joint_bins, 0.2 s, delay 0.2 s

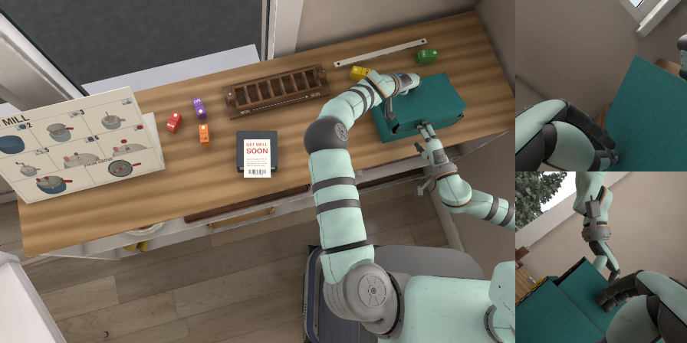R joints 35 32 -65 106 -29 -62 106, 497 -14 85, 70 25 -67, 63 22 75, 52, tips 13 7 104, 18 71 105, 4 71 105. L joints 91 35 -110 65 12 16 80, 626 23 112, 18 -29 -94, -49 80 -34, 2, tips 14 -32 104, 18 -47 106, 3 -47 105. Torso joints 273. Base. Camera 87 424 1172, 24 2 -97, 7 -100 0

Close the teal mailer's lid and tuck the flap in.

126 129 128 133 129 126 126 171 128 128 128 128 127 128 128 127 128 125 127 130 126 128 127 126 28 127 129 128 128 128 128 128 128 128 128 128 128 128
